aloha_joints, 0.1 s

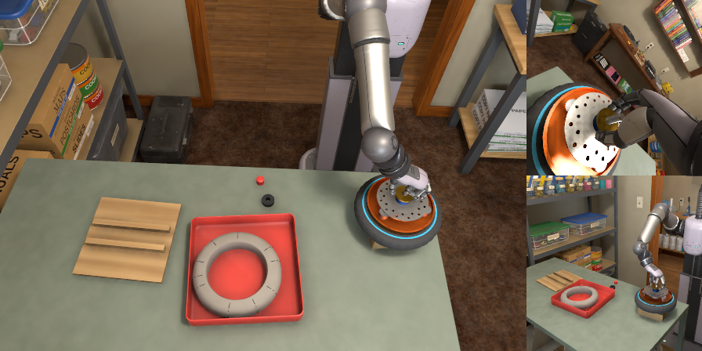R joints 126 -4 5 69 42 -58 -103, 567 -4 151, 0 0 -100, 7 100 0, 38, tips 13 13 105, 20 64 106, 5 65 106, -8 36 47. Torso joints 831. Base. Camera 1128 -301 984, -58 -3 -81, -5 100 0
[2.193, -0.075, 0.092, 1.197, 0.740, -1.004, -1.803, 0.48, 0.013, 0.013, 0.105, 0.020, 0.064, 0.106, 0.005, 0.065, 0.106, -0.008, 0.036, 0.047, 0.831, 0.000, 0.000, 0.000]

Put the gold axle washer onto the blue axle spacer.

[2.191, -0.074, 0.092, 1.198, 0.739, -1.002, -1.804, 0.52, 0.013, 0.011, 0.105, 0.020, 0.066, 0.106, 0.005, 0.067, 0.106, -0.008, 0.036, 0.047, 0.831, 0.000, 0.000, 0.000]
